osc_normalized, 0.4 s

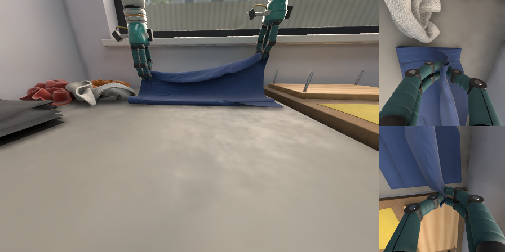R 674 -368 951, 13 -4 -99, 96 -26 14, 0, tips 0 -3 145, 12 11 146, -12 11 146. L 699 64 885, 15 -4 -99, 96 -25 16, 1, tips 0 14 145, 12 -5 147, -12 -5 146. Base. Head -9 26. Camera 184 -14 917, 89 -14 -44, -15 -99 0

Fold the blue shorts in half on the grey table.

[-0.286, 0.079, 0.217, 0.017, 0.058, 0.001, 1.00, 0.000, 0.000, 0.000, 0.000, 0.000, 0.000, 0.000, 0.000, 0.000, -0.136, 0.035, 0.104, 0.012, 0.058, 0.001, 1.00, 0.000, 0.000, 0.000, 0.000, 0.000, 0.000, 0.000, 0.000, 0.000, 0.000, 0.000, 0.000, 0.000, 0.000]
